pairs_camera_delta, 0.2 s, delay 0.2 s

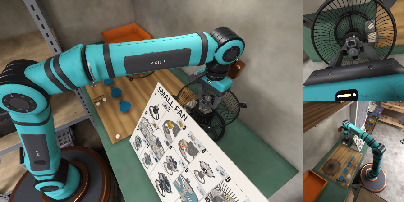R 215 -5 629, 5 67 74, -57 -59 57, 63. Base. Camera 637, -5 -67 -74

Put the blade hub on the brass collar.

position x=+0 y=+7 z=+9 rotation rx=+0.2 ry=-0.2 rz=+0.1 grip=-10 | base forward=+0 left=+0 turn_left=+0.0
